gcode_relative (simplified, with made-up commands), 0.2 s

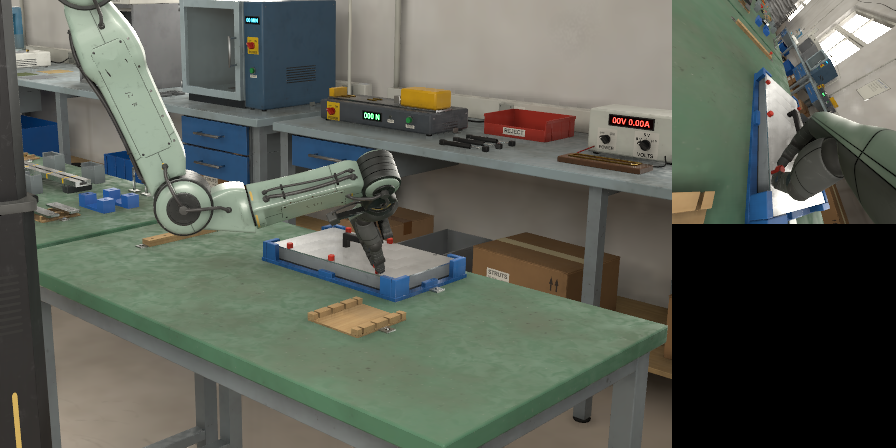R 611 -77 64, 32 2 -95, 32 94 12, 1, tips 20 42 149, 22 70 150, 8 54 76, -14 51 68. Base. Camera -479 -1552 624, 54 80 -26, 83 -56 0

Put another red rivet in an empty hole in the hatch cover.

G91 G1 X0.1 Y-0.2 Z-2.7 A0.0 B0.0 C0.0 S0.3
